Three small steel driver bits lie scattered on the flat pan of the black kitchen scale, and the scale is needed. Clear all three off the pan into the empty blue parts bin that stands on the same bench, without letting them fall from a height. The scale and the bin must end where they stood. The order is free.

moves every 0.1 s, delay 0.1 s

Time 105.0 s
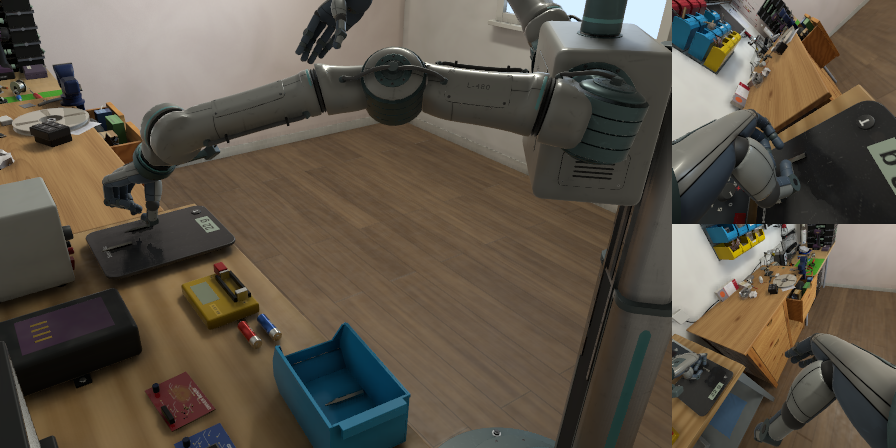C529 R491563536468572439437532571093t515490622i521603619m504605623r487605619l472601598e590530601 L412625475485599493576506435004t517469604i518435605m506464587r492468578l482468570e520562461

L501514499499499498500
L500509500
L500506500500500500500
hold
hold
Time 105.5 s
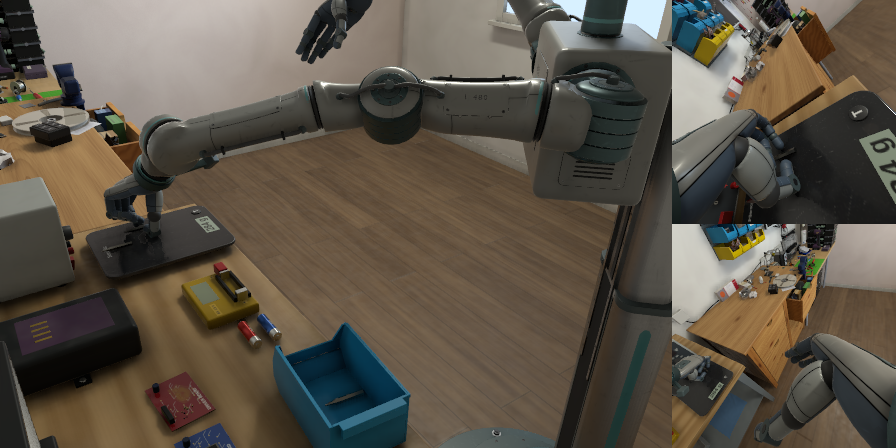C529 R491563536468572439437532571093t515490622i521603619m504605623r487605619l472601598e590530601 L412630475488599492577504436004t517469604i518436604m507464587r492468578l482468570e518568458

Lt500495500i500504500
L500503500
hold
Li500504500
Lt500499500
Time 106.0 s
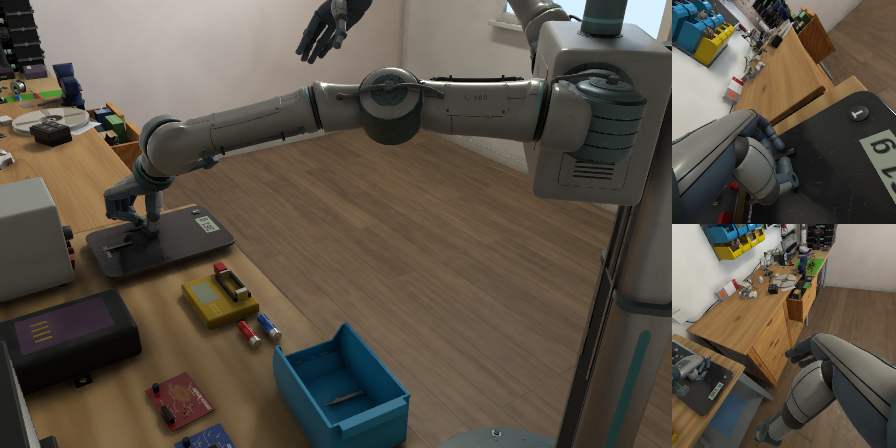C529 R491563536468572439437532571093t515490622i521603619m504605623r487605619l472601598e590530601 L412630475488599492577504436000t517464604i519439604m507464587r492468578l482468570e518568457

Lt500498501i500504500
Lt500497500i501504499
Lt500497500i501504499
Lt500497500i500504499
Lt500501500i500501500
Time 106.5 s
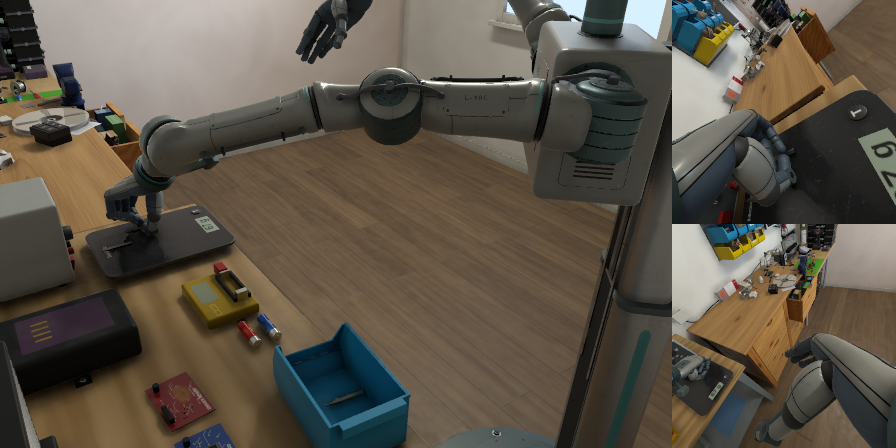C529 R491563536468572439437532571093t515490622i521603619m504605623r487605619l472601598e590530601 L412630475488599492577504436000t517461603i520444603m507464587r492468578l482468570e518568457

Lt501499499i501503499m500501497r500501497l501500498
Lt501498498i501503498m500502496r500501496l502501496
L500502500t501496498i501504498m500502496r500501496
L500498500m500502496r500501496l501501496
L500493500m500502496r500501496l501501496
